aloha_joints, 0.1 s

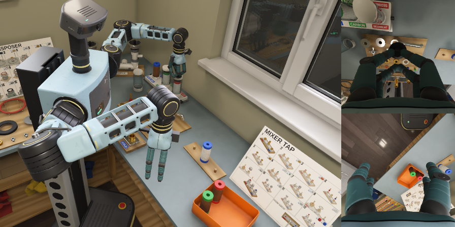R joints 147 59 -123 110 -59 99 135, 401 -266 402, 0 0 -100, 0 100 0, 112, tips 19 -66 131, 19 66 131, -19 66 131, -19 -66 131. L joints 80 101 -73 112 94 -96 151, 349 478 260, 0 1 -100, 76 -65 -1, 9, tips 18 11 130, 19 -14 130, -19 -5 130, -19 5 130. Torso joints 718. Base. Camera 488 -850 1061, -9 77 -63, 98 17 8
[1.401, 1.763, -1.280, 1.961, 1.640, -1.677, 2.638, 0.08, 0.018, 0.011, 0.130, 0.019, -0.014, 0.130, -0.019, -0.005, 0.130, -0.019, 0.005, 0.130, 2.568, 1.034, -2.142, 1.916, -1.028, 1.722, 2.351, 1.00, 0.019, -0.066, 0.131, 0.019, 0.066, 0.131, -0.019, 0.066, 0.131, -0.019, -0.066, 0.131, 0.718, 0.000, 0.000, 0.000]

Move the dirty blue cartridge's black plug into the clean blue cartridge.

[1.394, 1.565, -1.248, 1.987, 1.628, -1.702, 2.683, 0.00, 0.018, -0.008, 0.120, 0.019, 0.018, 0.111, -0.019, 0.024, 0.110, -0.019, -0.023, 0.110, 2.568, 1.035, -2.143, 1.916, -1.028, 1.722, 2.351, 1.00, 0.019, -0.066, 0.131, 0.019, 0.066, 0.131, -0.019, 0.066, 0.131, -0.019, -0.066, 0.131, 0.718, 0.000, 0.000, 0.000]
